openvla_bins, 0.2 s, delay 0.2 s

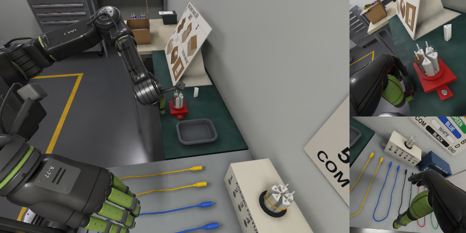R -129 151 315, 0 71 70, 100 6 -6, 96, tips 15 -12 123, 21 106 124, 4 106 125, -13 107 122, -28 104 102. L -46 -33 749, 19 62 76, 15 74 -65, 6, tips 18 -32 107, 18 -62 108, 6 -43 74, -10 -40 67, -22 -39 59. Base. Camera 512, 0 -71 -70

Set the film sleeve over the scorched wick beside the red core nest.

128 128 128 128 128 128 255 128 128 128 128 128 128 128 128 128 128 128 128 128 128 128 140 117 120 128 129 129 17 128 128 128 128 128 128 128 128 128 128 128 128 128 128 128 128 128 128
